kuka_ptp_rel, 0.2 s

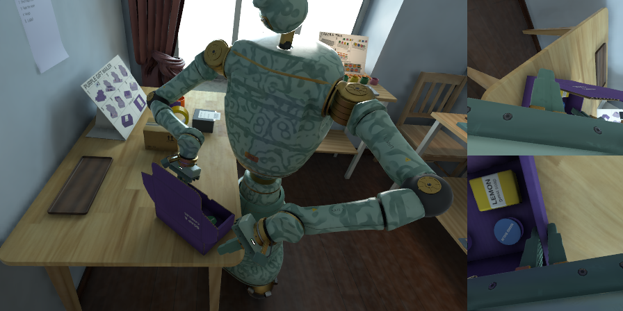R joints 41 43 -73 125 64 -108 111, 361 -160 792, 26 -1 -97, -3 -100 0, 9. L joints 87 54 -112 110 65 -21 84, 496 142 877, 40 -61 -69, -3 -76 65, 0. Torso joints 324. Base. Camera 842 350 1516, -67 -42 -61, -59 80 11

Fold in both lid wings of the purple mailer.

R: PTP_REL {A1 0.00, A2 -0.02, A3 -0.02, A4 0.09, A5 0.01, A6 -0.12, A7 0.12}
R: GRIP(0.3)
L: PTP_REL {A1 -5.03, A2 -3.95, A3 6.46, A4 0.71, A5 -6.70, A6 -6.39, A7 9.75}
L: GRIP(0.1)
